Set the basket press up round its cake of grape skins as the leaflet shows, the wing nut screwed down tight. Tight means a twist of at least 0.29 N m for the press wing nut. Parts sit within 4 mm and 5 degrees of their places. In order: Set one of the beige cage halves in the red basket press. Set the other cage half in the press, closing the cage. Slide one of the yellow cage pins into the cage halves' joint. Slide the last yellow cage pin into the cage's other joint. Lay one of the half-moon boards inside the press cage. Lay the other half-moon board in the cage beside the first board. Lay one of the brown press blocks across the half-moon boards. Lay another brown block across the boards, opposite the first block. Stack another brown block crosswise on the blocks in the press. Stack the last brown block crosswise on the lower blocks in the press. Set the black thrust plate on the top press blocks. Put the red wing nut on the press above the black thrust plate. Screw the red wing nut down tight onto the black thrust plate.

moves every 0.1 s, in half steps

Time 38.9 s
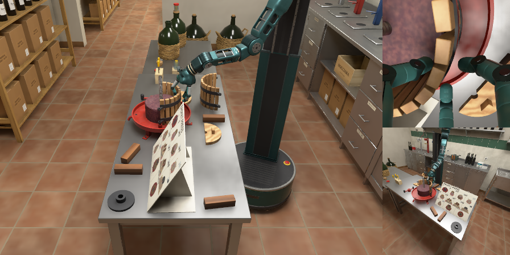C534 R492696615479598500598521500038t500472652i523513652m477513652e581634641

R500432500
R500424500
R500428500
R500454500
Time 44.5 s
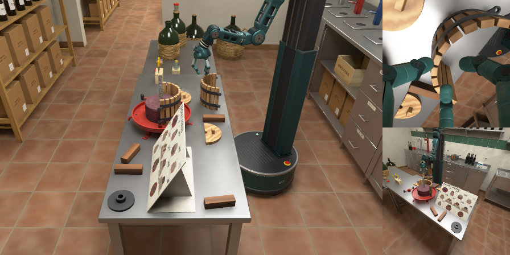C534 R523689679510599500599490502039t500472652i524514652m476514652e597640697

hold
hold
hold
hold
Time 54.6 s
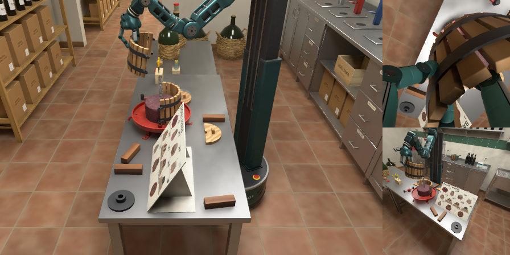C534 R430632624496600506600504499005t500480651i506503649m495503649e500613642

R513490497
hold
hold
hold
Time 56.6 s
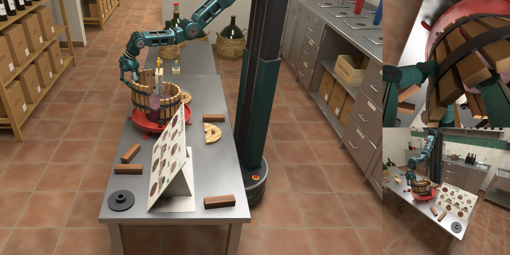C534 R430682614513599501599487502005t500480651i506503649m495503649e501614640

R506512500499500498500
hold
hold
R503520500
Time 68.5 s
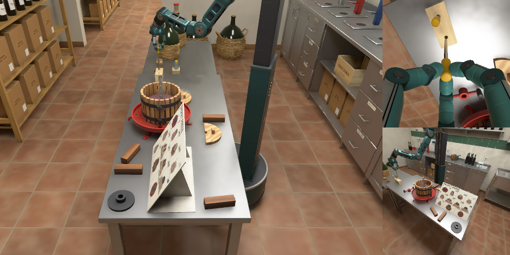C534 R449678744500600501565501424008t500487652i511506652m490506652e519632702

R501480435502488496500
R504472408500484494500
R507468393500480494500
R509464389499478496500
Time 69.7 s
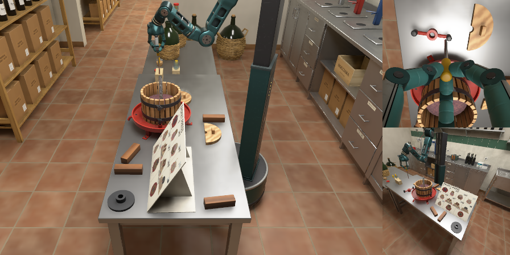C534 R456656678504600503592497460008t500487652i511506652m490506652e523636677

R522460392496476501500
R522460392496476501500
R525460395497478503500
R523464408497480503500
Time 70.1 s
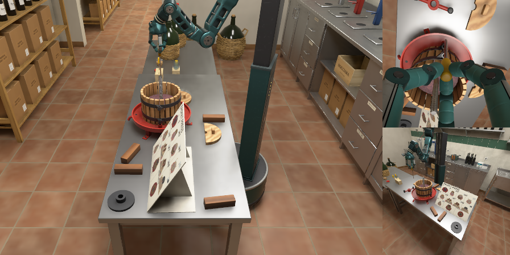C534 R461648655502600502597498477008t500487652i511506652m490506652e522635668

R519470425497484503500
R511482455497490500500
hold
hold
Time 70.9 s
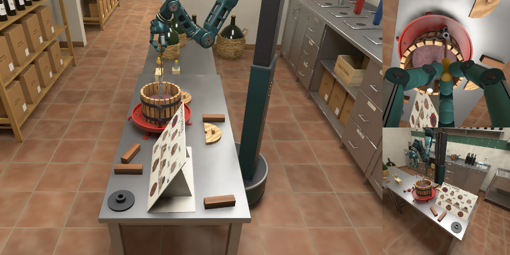C534 R464644645501600500599499485008t500487652i511506652m490506652e521633663

R501544502
R503550503
R501542502
R500534500
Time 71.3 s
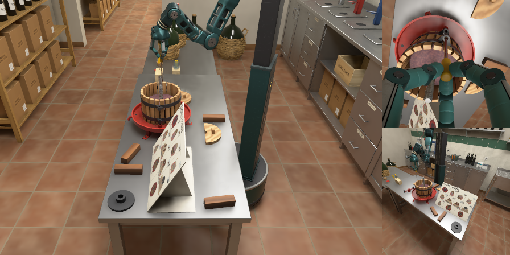C534 R464652645501600500599499485008t500487652i511506652m490506652e527636666

R502528499
R502524499
R500524500
R500528500
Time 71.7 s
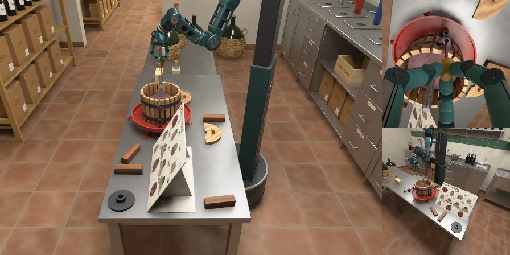C534 R464659645501600500599499485008t500487652i511506652m490506652e530638667

R500534500
R500540500
R500544500
R500546500
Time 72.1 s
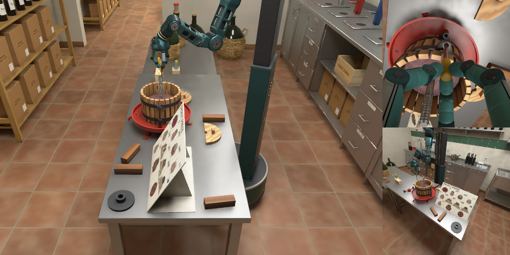C534 R464667645501600500599499485008t500487652i511506652m490506652e533640669

R500546500
R500546500
R500546500
R500544500
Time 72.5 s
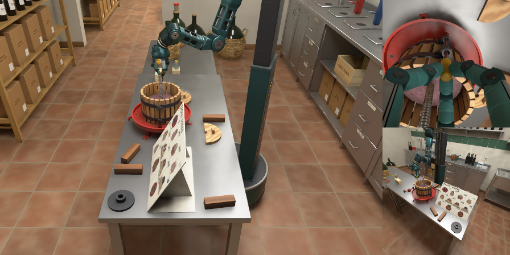C534 R464677645501600500599499485008t500487652i511506652m490506652e536641670

R502540499
R500532500
R500524500
hold
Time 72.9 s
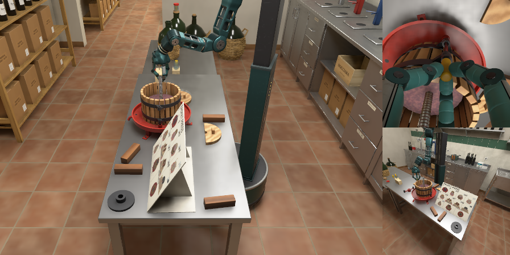C534 R464685645501600500599499485008t500487652i511506652m490506652e538642671

R500504500
Rt500520488i475484480m525485481
Ri474484480
Rt500515492i480487487m520489487
Rt500505497i493495496m507496496
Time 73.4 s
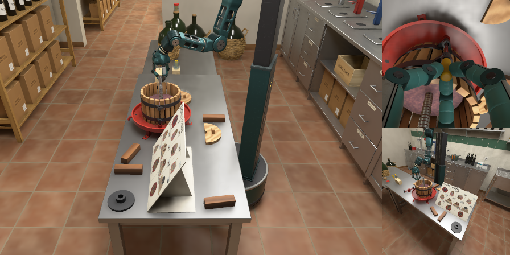C534 R464685645501600500599499485008t500487652i511506652m490506652e538642671

Rt500499500i501500500m499500500
Rt500499500
Rt500498500i501501500m498501500
Ri501501499m497502500
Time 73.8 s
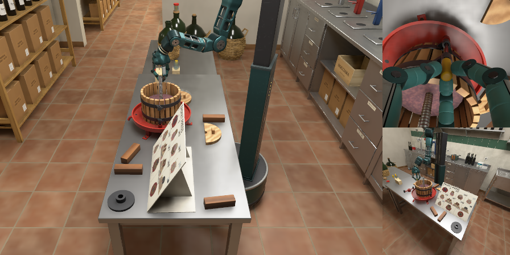C534 R464685645501600500599499485013t500484652i514508653m490506651e538642671

Rt500494500i504503500m492505501
Ri505503499m490506501
Ri504502500m489506502
Rm489506503
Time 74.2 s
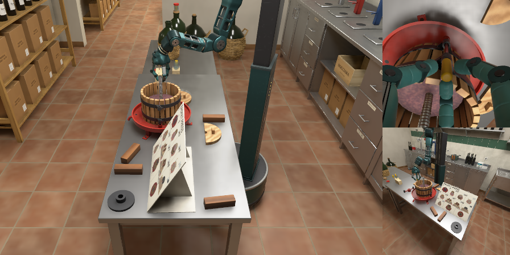C534 R463685645501600500599499485023t500479652i518511652m485508650e538642671

R502498499m490506504
R502484499m490506504
R500468497m490506504
R500450497m498501501
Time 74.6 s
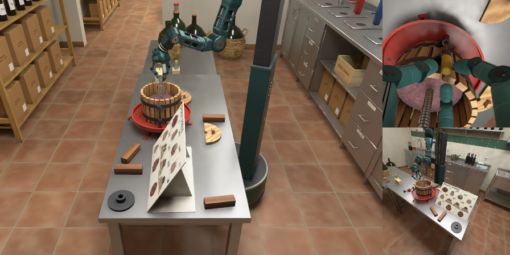C534 R464680645501600500599499485031t500479652i518511652m475514654e538641671

R500444500m504498499
R500464500m506497499
R500488500
R500498500
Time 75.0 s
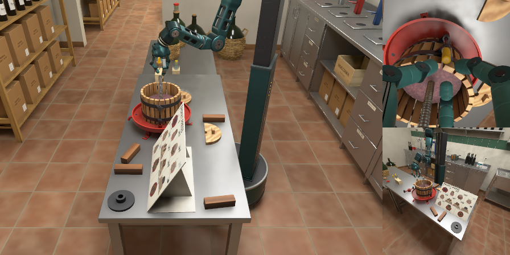C534 R464674645501600500599499485027t500479652i518511652m481511653e536641670

hold
hold
hold
R491498538500508500500t500495500i504502500m496502500
R481496575500516497500
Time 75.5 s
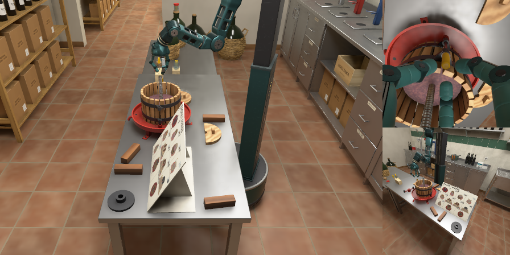C534 R463674647501600500599499483029t500477652i519511652m480511653e535641671

R475504605502520496500
R473512617503522497500
R475522623503524497500
R476526625503524497500
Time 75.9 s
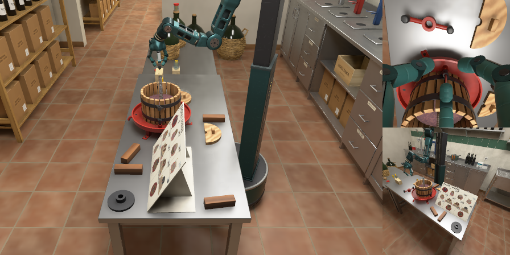C534 R458676672504600500594497467036t500474652i522513652m477513653e533641677

R478526623503522497500
R479524622503522500500
R481520626503524500500
R483516626503522500500
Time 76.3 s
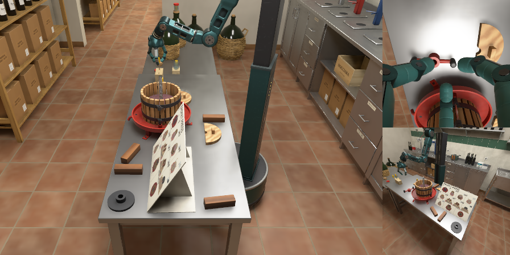C534 R453682699505600500587495451036t500474652i522513652m477513653e529639685

R483514626501522502500
R485514625503522503500
R486514627503522503500
R489514627503520503500
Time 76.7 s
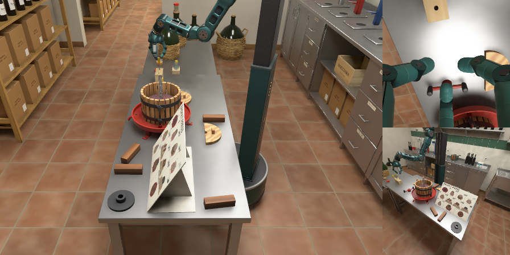C534 R450685726505600500578496437036t500474652i522513652m477513653e523636695

R492512627501520504500
R495512624502520506500
R497508612502518506500
R498506592502514506500
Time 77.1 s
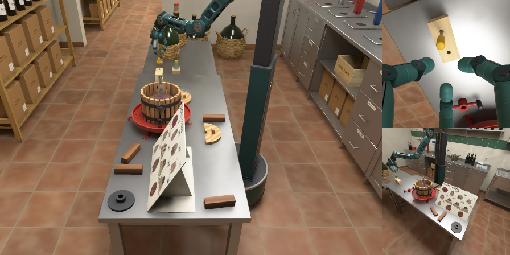C534 R449687755501600500567499426036t500474652i522513652m477513653e518630707

R498502552501508504500
hold
hold
hold
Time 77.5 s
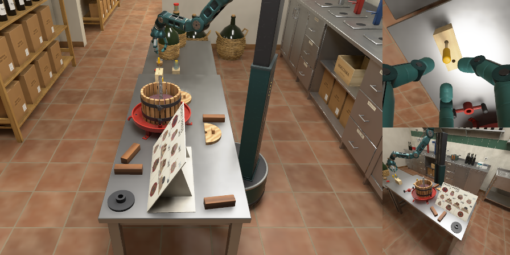C534 R449688759500600500565500424036t500474652i522513652m477513653e516627711

hold
hold
hold
R498500501
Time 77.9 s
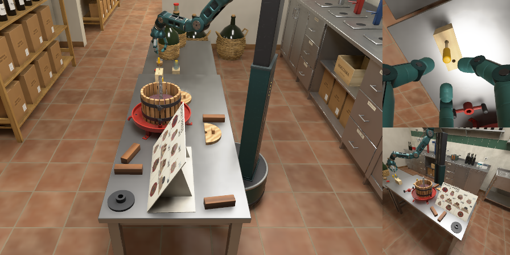C534 R449688759500600500565500424036t500474652i522513652m477513653e516628710

hold
hold
hold
R499524496502500499500
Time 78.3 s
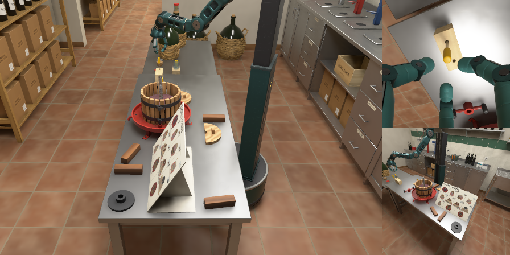C534 R449688759500600500565500424036t500474652i522513652m477513653e516627711

R499546493504500499500
R500550494
R502544496
R499536498
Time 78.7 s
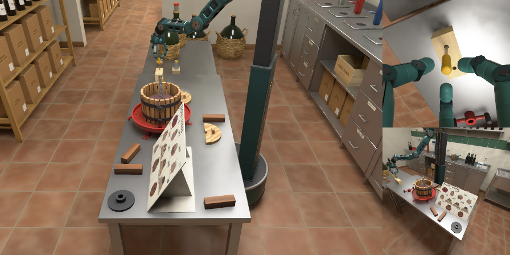C534 R449698758501600502565501424036t500474652i522513652m477513653e515627710

R499528498
R500516500
hold
hold
Rt500502501i498499501m503498500
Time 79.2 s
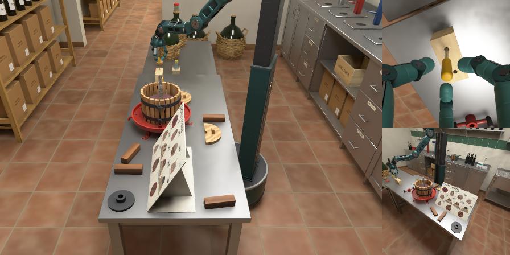C534 R449701758500600502565501424036t500474652i522513652m477513653e514626711

Rt500504501i496498501m505497500
Rt500505500i496498500
Rt500506500i494497500m505497500
Rt500506500i495497500m505497500
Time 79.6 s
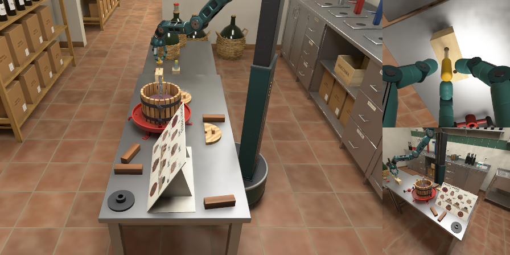C534 R449701758500600502565501424025t500479653i518510653m482510653e514626711

Rt500505500i495497500m505497500
Rt500506500i494497500m505497500
Rt500506500i494497500m505497500
Rt500506500m505497500
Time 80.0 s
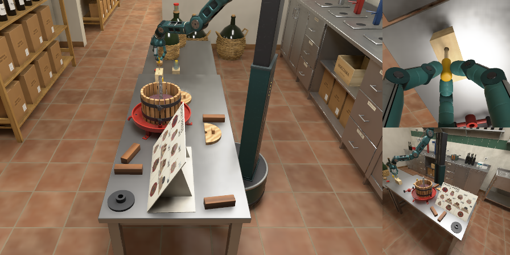C534 R449701758500600502565501424012t500486653i513507654m487507653e514626711

Rt500508495i489494493m511494493
R500498500t500515491i480488486m520489486
R500486500
R500472500t500513492m518490488
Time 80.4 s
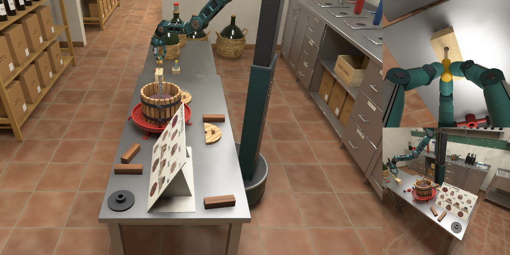C534 R449700758500600502565501424009t500487652i511507653m489506652e515627710

R500458500t500515492i479488486m520489487
R500450500t500516491i479488485m520488486
R500442500t500517490i477487483m522488484
R500438500
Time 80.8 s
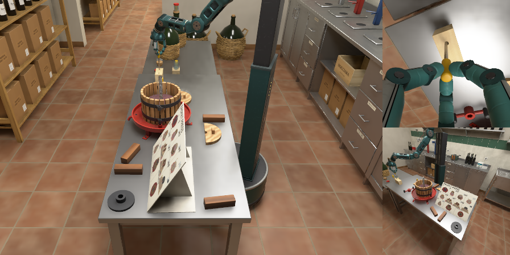C534 R449690758500600502565501424009t500488652i511506652m489506652e516628709

R500436500i476486483m523487484
R499442498t500518489i475486482m523487483
R500464500m524486482
hold
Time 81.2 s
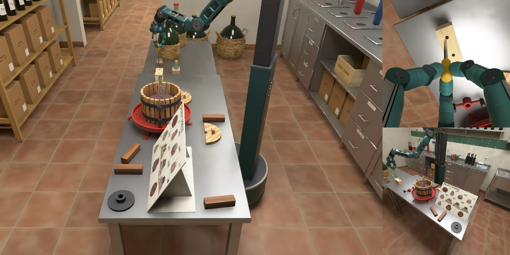C534 R449679758500600502565502424009t500488652i511506652m489506652e516628709

Rt500519489i475485481
hold
R499494498
R496466493499500496500
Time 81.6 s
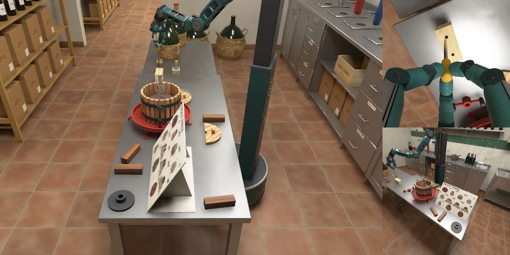C534 R449677758501600502565501424008t500488651i511506652m489506652e516628709

R492434488498502491500
R490408482496502490500
R493396477495502488500
R494390476495502486500
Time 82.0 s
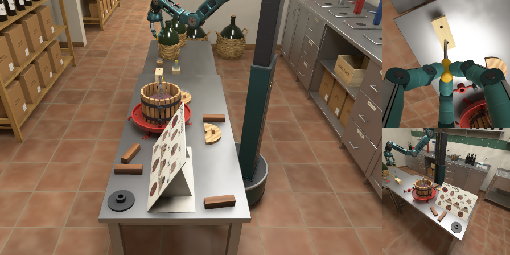C534 R447657753508600499564494424008t500488651i511506652m489506652e510622711

R497392476497504487500
R499402477496504490500
R498420480496502493500
R499452490
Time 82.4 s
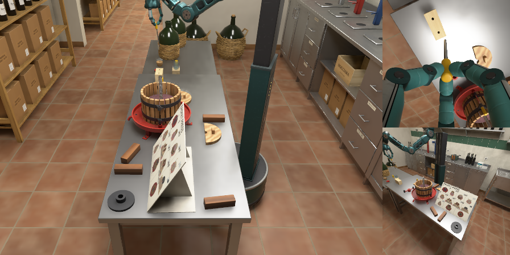C534 R447638749514599497562489422008t500488651i511506652m489506652e501614712

R500484497
R500498500499500498500
R500500500
hold
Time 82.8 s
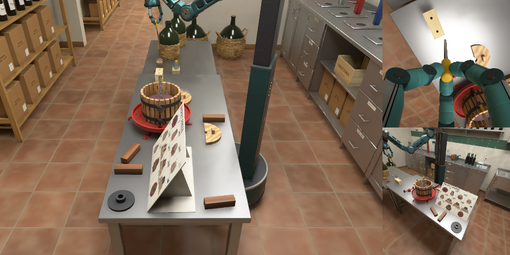C534 R447637749515599496562488422008t500488651i511506652m489506652e500612712

B495500503
B487500507
B477500512
B468500517
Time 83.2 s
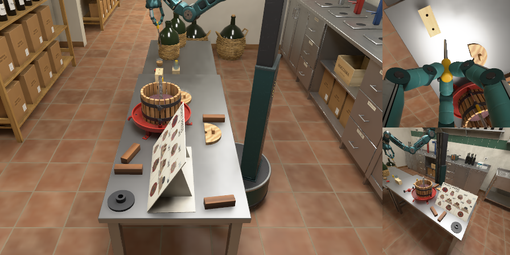C534 R451638744516599496564487424008t500488651i511506652m489506652e504612709

B460499522
B453499526
R503498497 B446499528
B440498530
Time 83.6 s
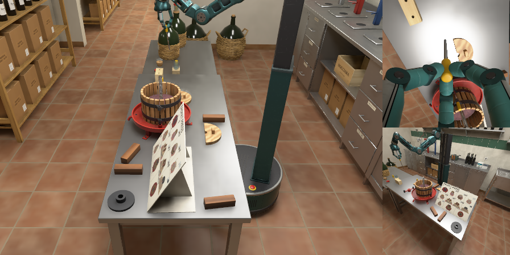C534 R464638729515599498568488428008t500488651i511506652m489506652e520612697

Ri474485480m525487481 B435498533
B433498534
B430498535
R502498499 B430497536
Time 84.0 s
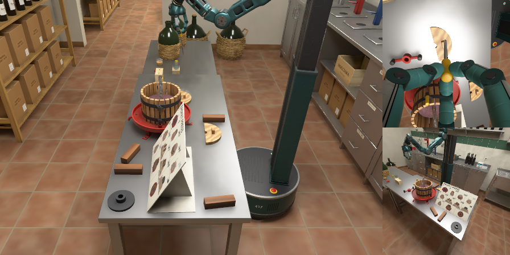C534 R487637707515599499576488436008t500488651i511506652m489506652e546612681

Rm525486481 B431498535
Ri473485480m526486481 B433498533
Rm526486481 B436498532
Rm526486481 B440498531
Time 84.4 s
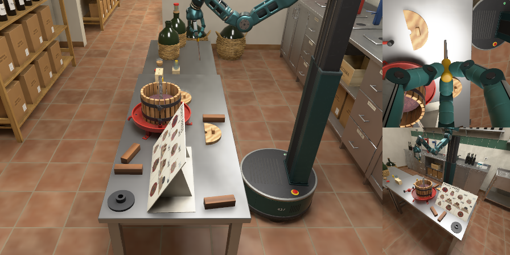C534 R514637685515599501583488445008t500488651i511506652m490506652e573612668

Rm525487481 B446498526
B453499523
Rm525487481 B461499519
R494504502m525487481 B469499515
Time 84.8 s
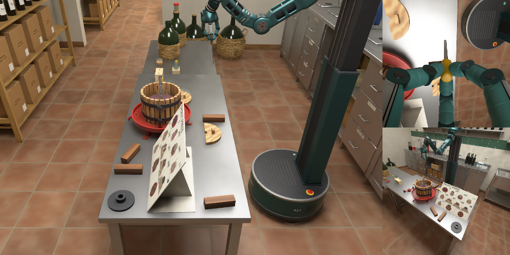C534 R533637674515599502586488451008t500488651i511506652m489506652e593612661

R494504502m526487481 B478499511
B487500505
B497500502
B509500506
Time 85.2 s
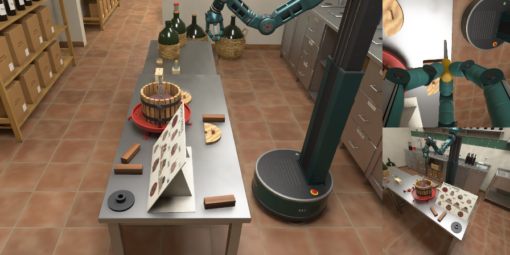C534 R537637673515599502587488452008t500488651i511506652m489506652e599612659

Rm526487481 B520500515
R492504499m526487481 B531500525
Rm526487481 B542501533
Rm526487481 B551502539
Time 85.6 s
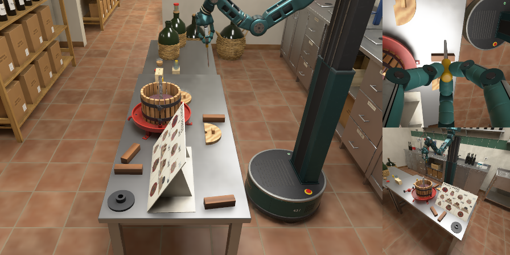C534 R521637661515599503590488459008t500488651i511506652m489506652e587612653

R493502495m526487481 B557502543
Rm526487481 B562502545
Rm526487481 B565503548
Rm526487481 B567503550
